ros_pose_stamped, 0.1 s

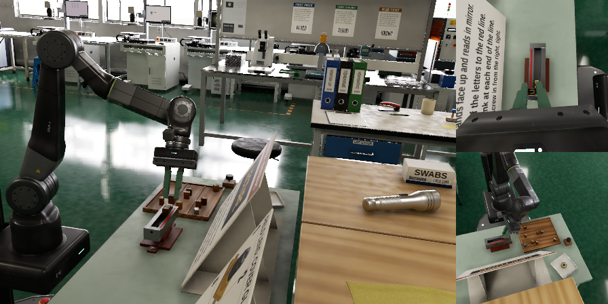R 512 -57 109, 4 -46 -89, -100 -9 0, 16. Camera 833 -1041 577, -17 93 -32, 98 19 6
pose: {position: {x: 0.5120, y: -0.0572, z: 0.1090}, orientation: {x: 0.718, y: -0.654, z: 0.176, w: 0.159}}
gripper: {position: 0.0162}

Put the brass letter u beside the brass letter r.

pose: {position: {x: 0.5039, y: -0.0883, z: 0.1092}, orientation: {x: 0.688, y: -0.685, z: 0.169, w: 0.168}}
gripper: {position: 0.0122}
